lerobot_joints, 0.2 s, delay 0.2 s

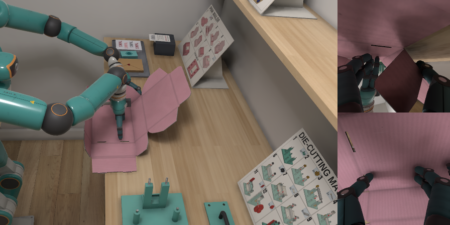R joints 80 25 -63 71 66 -87 -29, 544 -24 839, 9 1 -100, 3 100 1, 91, tips 0 -55 145, 12 53 146, -12 54 146. L joints 55 50 -50 76 118 -41 -158, 585 114 853, 31 -80 -52, 94 33 4, 100, tips 0 60 146, 12 -57 147, -12 -58 147. Torso joints 471. Base. Camera 470 -1025 1723, 20 76 -62, 98 -15 13
{"right_j1.pos": 79.9, "right_j2.pos": 24.7, "right_j3.pos": -62.7, "right_j4.pos": 70.7, "right_j5.pos": 66.4, "right_j6.pos": -86.9, "right_j7.pos": -29.0, "right_grip.pos": 72, "right_thumb_x.pos": 0.0, "right_thumb_y.pos": -54.6, "right_thumb_z.pos": 145.4, "right_index_x.pos": 11.5, "right_index_y.pos": 53.3, "right_index_z.pos": 146.1, "right_middle_x.pos": -11.5, "right_middle_y.pos": 54.2, "right_middle_z.pos": 146.4, "left_j1.pos": 54.8, "left_j2.pos": 50.2, "left_j3.pos": -50.2, "left_j4.pos": 76.4, "left_j5.pos": 118.1, "left_j6.pos": -40.8, "left_j7.pos": -158.2, "left_grip.pos": 79, "left_thumb_x.pos": 0.0, "left_thumb_y.pos": 59.7, "left_thumb_z.pos": 145.8, "left_index_x.pos": 11.5, "left_index_y.pos": -57.5, "left_index_z.pos": 146.7, "left_middle_x.pos": -11.5, "left_middle_y.pos": -57.6, "left_middle_z.pos": 146.8, "t1.pos": 471.4, "forward.pos": 0.0, "left.pos": 0.0, "turn_left.pos": 0.0}

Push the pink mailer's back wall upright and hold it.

{"right_j1.pos": 79.6, "right_j2.pos": 24.4, "right_j3.pos": -63.3, "right_j4.pos": 70.2, "right_j5.pos": 65.6, "right_j6.pos": -86.3, "right_j7.pos": -28.6, "right_grip.pos": 72, "right_thumb_x.pos": 0.0, "right_thumb_y.pos": -53.0, "right_thumb_z.pos": 145.7, "right_index_x.pos": 11.5, "right_index_y.pos": 55.4, "right_index_z.pos": 147.0, "right_middle_x.pos": -11.5, "right_middle_y.pos": 54.4, "right_middle_z.pos": 146.1, "left_j1.pos": 54.3, "left_j2.pos": 56.2, "left_j3.pos": -54.8, "left_j4.pos": 89.6, "left_j5.pos": 107.9, "left_j6.pos": -32.0, "left_j7.pos": -150.1, "left_grip.pos": 78, "left_thumb_x.pos": 0.0, "left_thumb_y.pos": 58.6, "left_thumb_z.pos": 146.0, "left_index_x.pos": 11.5, "left_index_y.pos": -57.8, "left_index_z.pos": 146.7, "left_middle_x.pos": -11.5, "left_middle_y.pos": -58.0, "left_middle_z.pos": 146.6, "t1.pos": 470.6, "forward.pos": -0.1, "left.pos": 0.2, "turn_left.pos": 0.0}
